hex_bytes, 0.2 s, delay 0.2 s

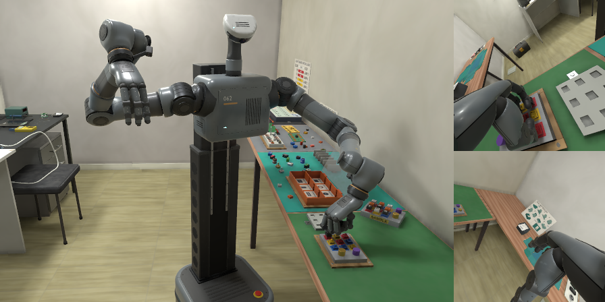R -232 210 859, 0 100 0, 47 0 -88, 96, tips 17 -13 122, 29 106 123, 6 107 125, -18 107 121. L 374 604 927, 17 99 1, 94 -16 29, 8, tips 17 -28 108, 25 -61 108, 6 -44 74, -13 -40 66. Base. Camera 644, 1 34 94, 100 -2 0

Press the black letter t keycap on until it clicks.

8008008008008008000008008008008008008008008008008008008007AB7E47BE93682A7FEE148008008007FD80D7F6800800800800800800800800800
